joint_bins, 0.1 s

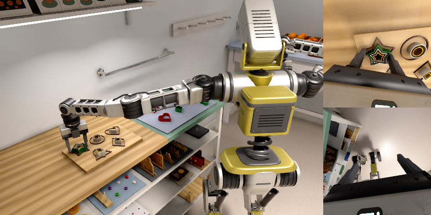R joints 113 61 -93 125 -71 97 -115, 336 -224 201, 0 0 -100, 0 -100 0, 110. L joints 105 111 -108 41 -90 83 -43, 48 782 35, 1 0 -100, 44 -90 0, 64. Torso joints 351. Base. Camera -902 410 722, 88 -2 -47, -3 -100 -3

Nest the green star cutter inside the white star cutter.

128 128 128 128 128 128 128 255 126 128 130 129 128 129 128 162 128 128 128 128
